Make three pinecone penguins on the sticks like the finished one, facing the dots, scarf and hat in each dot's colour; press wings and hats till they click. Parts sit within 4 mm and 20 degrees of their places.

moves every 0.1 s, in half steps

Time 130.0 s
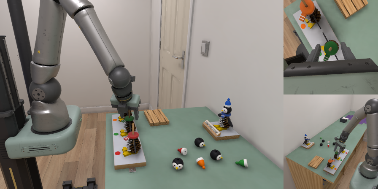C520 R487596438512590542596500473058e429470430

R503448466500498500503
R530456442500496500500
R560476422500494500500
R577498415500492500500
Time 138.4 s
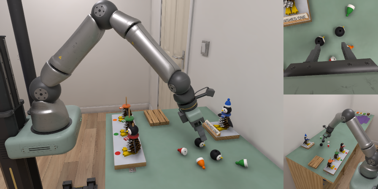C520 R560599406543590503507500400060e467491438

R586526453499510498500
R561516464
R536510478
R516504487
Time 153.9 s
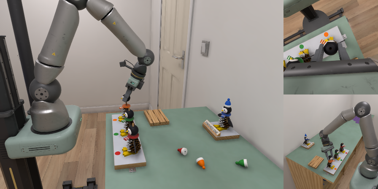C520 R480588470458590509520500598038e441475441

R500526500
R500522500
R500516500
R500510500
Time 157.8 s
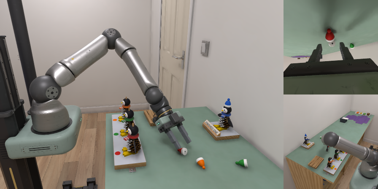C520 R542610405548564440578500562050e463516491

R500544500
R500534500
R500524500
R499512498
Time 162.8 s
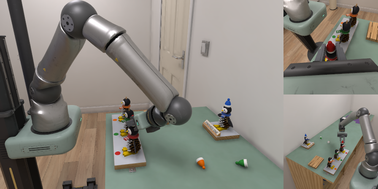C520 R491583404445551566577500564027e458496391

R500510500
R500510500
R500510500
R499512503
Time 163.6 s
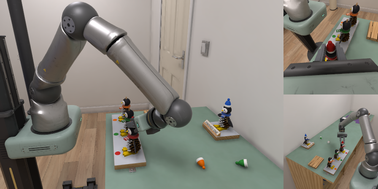C520 R491584404445551566577500564027e459497390

R498498501
hold
R498496501
hold
hold
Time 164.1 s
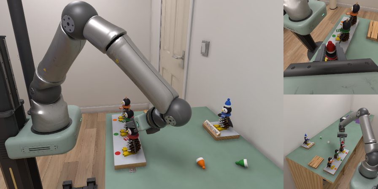C520 R491584404445552566577500564027e458497391

R498496501501500502518
hold
R500498500500500500500
hold
hold
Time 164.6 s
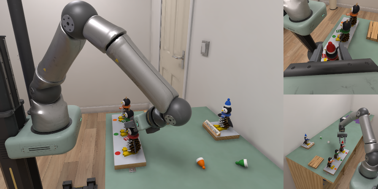C520 R491584404445551566577501564045e458497391

hold
R522490484500500500505
R548484469497498499500
R579500471487496490500e531532496
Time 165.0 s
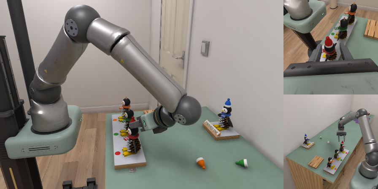C520 R499582400445554564576501565050e460499390

R604520480476492480500e540536507
R616532486466486466500
R618538487459484459500
R619538484455484454500
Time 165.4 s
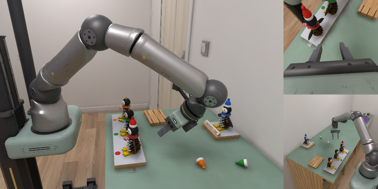C520 R524589396457581540569501572050e469505395

R623538483455482450500
R624534485457482449500
R626530486458482448500
R628530485461482445500
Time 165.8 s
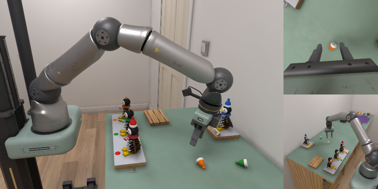C520 R552596393489599507559501581050e475506404

R626528486463482444500
R628526485465482443500
R628524489468482444500
R618522491474486454500
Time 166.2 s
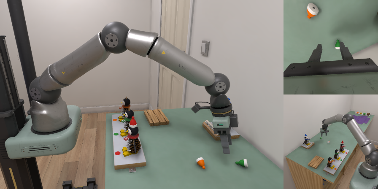C520 R579601390529594484548500588050e480509412

R604518493483490470500
R576516494491494484500
R545510498497498493500
R519504499
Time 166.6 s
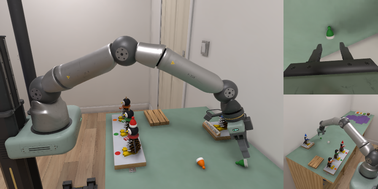C520 R594604389539590480545500589050e486520414

hold
hold
R500500500
R500504500
R502524499500498500500
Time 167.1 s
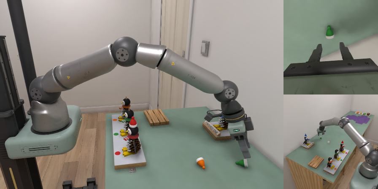C520 R594605389539590480545500589050e487521414

R501548497500496500500
R501552497e507524486
R500544500e506522489
R500534500e506516498
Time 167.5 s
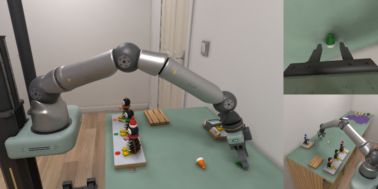C520 R594615388540590481543500590050e489526412

R500526500
R500510500
hold
hold
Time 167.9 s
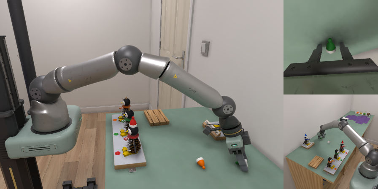C520 R594618388540590481543500590050e489528412

hold
R500500500500500500460
R500500500500500500460
R500500500500500500462
hold
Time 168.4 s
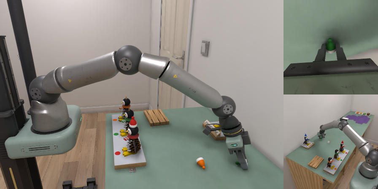C520 R594618388540590481543500590026e489528412

R493488503
R481466510501498502500
R454452526504492509500
R422456542509482522500
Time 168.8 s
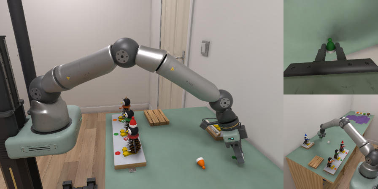C520 R589612391538591483541500591026e486519412

R403464548514472538500
R401472548514466548500
R403476548512462554500
R404474545508460555500
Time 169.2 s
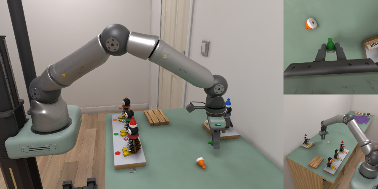C520 R568605402508600497517501599026e480511409

R403472543504462557500
R402472541500462556500
R403470539496460556500
R405468536491460556500
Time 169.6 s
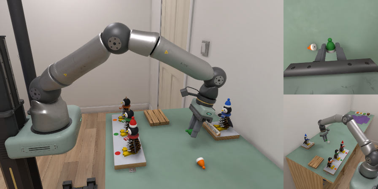C520 R546598411468595494486502599026e481510413

R406468533487462556500
R407466533484462555500
R411464531480460554500e502496547
R411464531476460551500
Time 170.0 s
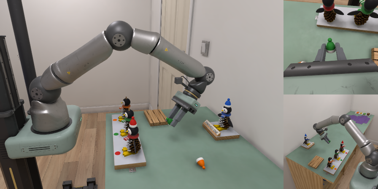C520 R526591418439573470457502590026e481508423

R413464530473460548500
R417462531467460546500
R417462531464460543500e485482582
R416460533463462540500e475478604
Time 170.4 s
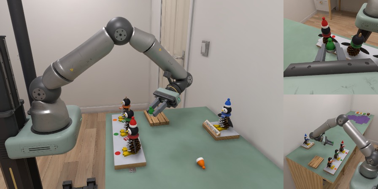C520 R507583425434539436431501573026e479504438

R416466538466466534500e464476611
R417476540475476524500e457476599
R429488537486488513500e465482565
R452500525493496505500
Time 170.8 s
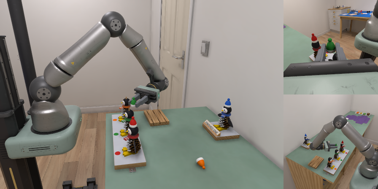C520 R491578432442515420419500559026e471499458

R475510513
R490510507
R499508503
hold
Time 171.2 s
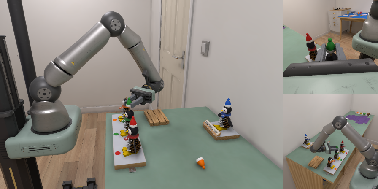C520 R486579435442513419419500558026e470499459

hold
hold
R499502498
R497504499497500499500
R497506499
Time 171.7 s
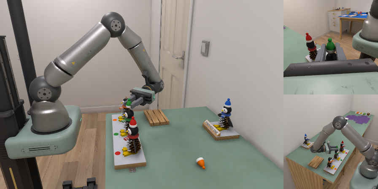C520 R486580435442513419419501558026e471500459

R500508500
R500510500
R500512500
hold
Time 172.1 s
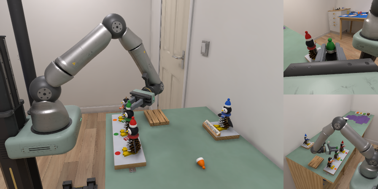C520 R486582435442512419419501558026e472501460

hold
hold
R501504502
R501508502
R501512502
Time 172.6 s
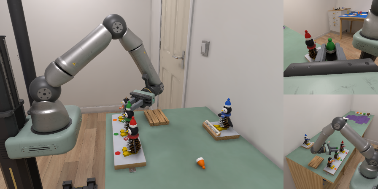C520 R486583435442512419419501558026e472502460

R501512502
R501510502
R501510502
hold
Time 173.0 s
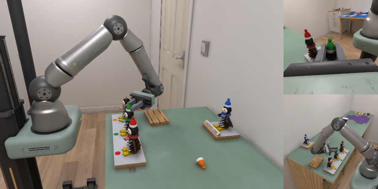C520 R486584434442511419419501558026e473503460

hold
R501506502
R501502502
R501498502
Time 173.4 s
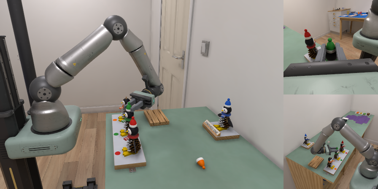C520 R486584434442512419419501558026e473503460

R501496502
hold
R501496502500500500500
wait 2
R501496502500500500519
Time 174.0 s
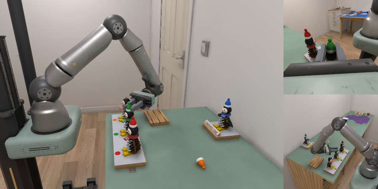C520 R486584434443513419419501558026e472502460

hold
hold
hold
hold
hold
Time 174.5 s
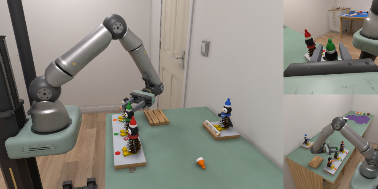C520 R486583435443513419419501558045e472502460

R499468498500500500505
R503438492502498499500
R518434466513492490500
R535446439526484480500
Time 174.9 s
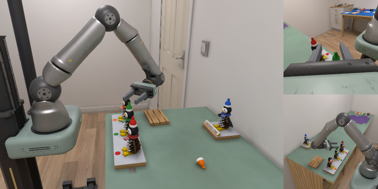C520 R489572430447522418416501554050e466494456

R542476426541478474500
R546508424548472471500
R551528426552470474500
R554536432555470477500
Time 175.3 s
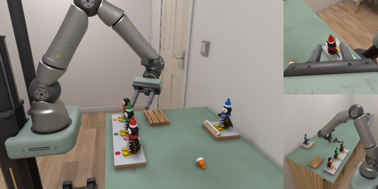C520 R499574413472560426407502537050e451480442

R559540438558472478500
R564540447559472481500
R569540458559470486500
R574540464559470490500
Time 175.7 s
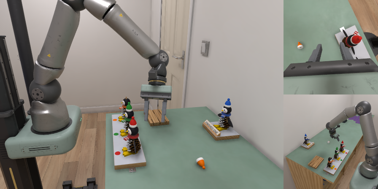C520 R514583402494590456401501516050e444476430

R578538474560470494500
R581538481561470496500
R581538487562470498500
R582538494562470502500
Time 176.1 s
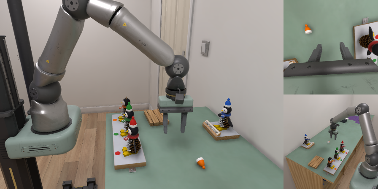C520 R532590397501600500400501493050e453483412

R580538494562470508500
R578538493561470511500
R575544483550476509500
R571550479534484509500
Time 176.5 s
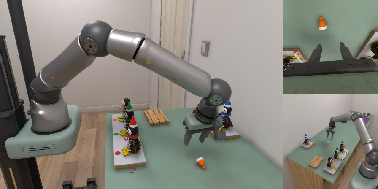C520 R549599394490592537403500474050e470509390

R549542482519492505500
R527530486
R510512493
hold
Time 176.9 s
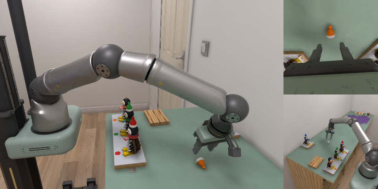C520 R554604391488590542404500472050e477524387

hold
hold
R500526500
R498550501500504500500
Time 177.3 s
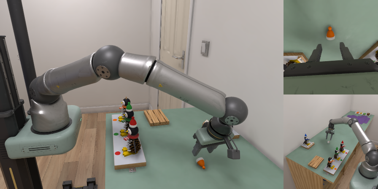C520 R554608391488590542404500472050e478525387

R498556501
R500544500
R500534500
R500524500
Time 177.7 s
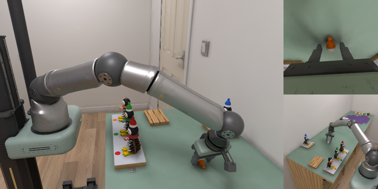C520 R554617391489590542404500473050e479529386

R499512498
R500504500
hold
hold
R500500500500500500460
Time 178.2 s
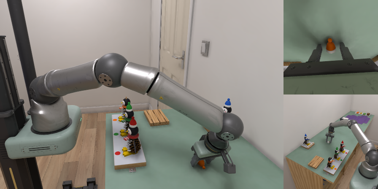C520 R554618391489590542404500473050e479530386

R500500500500500500460
R500500500500500500464
hold
R497484503
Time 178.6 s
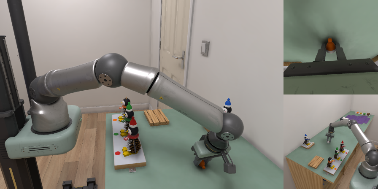C520 R554618391489590542404500473026e479530386

R492452508498500501500
R478434525488502498500
R458438548474504494500
R440448564459508491500
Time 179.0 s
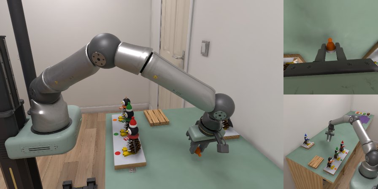C520 R549606397491594533403500475026e473513391

R431460573445510488500
R425470575434512489500
R425472573433512489500e444410639
R426472571436512492500
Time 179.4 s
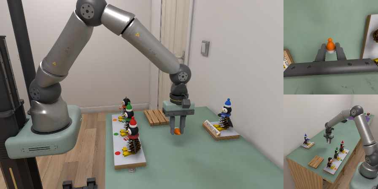C520 R533598414502599488401500484026e459486419

R427472570437512494500
R428470572435512495500
R425466573433512496500
R422462577429512497500
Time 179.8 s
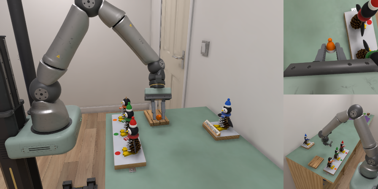C520 R519593427504586449400500492026e452480444

R420458582428514498500
R418458584428514500500
R417458587427514503500
R416458590430514504500
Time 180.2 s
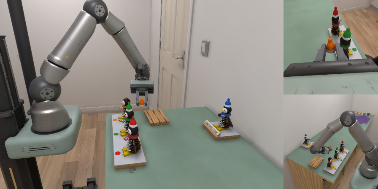C520 R498582448497542409400500503026e453488467

R421468590445512504500
R427480583463508505500
R444494563480506504500
R467506540
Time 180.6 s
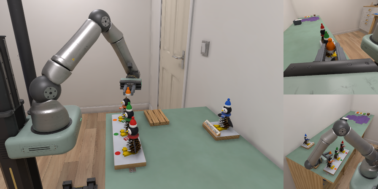C520 R483577465492514401400500509026e452496482

R486512519498502501500
R494512507
hold
R500502500
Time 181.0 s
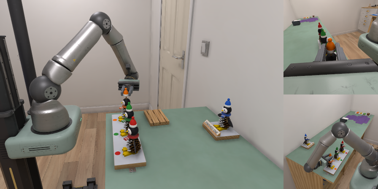C520 R481579467491513401400500509026e453498485

hold
hold
R503502501498500501500
R503504501
R501506502
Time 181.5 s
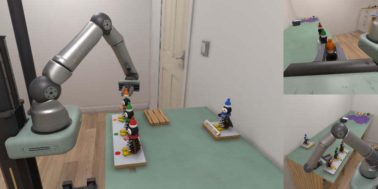C520 R481580468491512401400500509026e453499485

R500508500
R500510500
R500512500
hold
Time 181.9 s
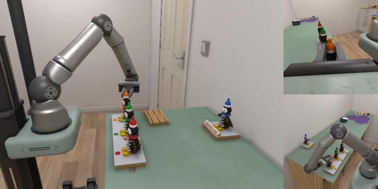C520 R481582468490512401400500510026e454501486

hold
hold
R500504500
R500508500
R500510500
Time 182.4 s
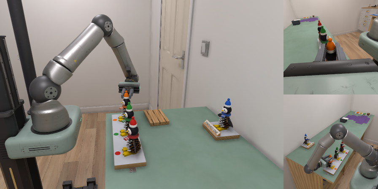C520 R481583468491512401400500509026e454501486

R500510500
R500510500
R501510502
hold
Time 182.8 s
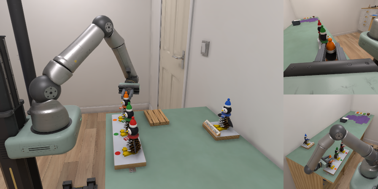C520 R481584467491512401400500509026e455502487

hold
R501506502
R501502502
R501498502
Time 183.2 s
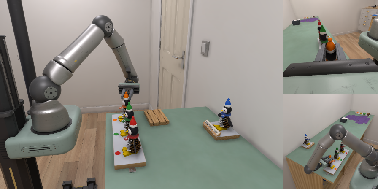C520 R481584467491512401400500509026e455502487

R501496502500500500500
hold
hold
R501496502498500501519
hold
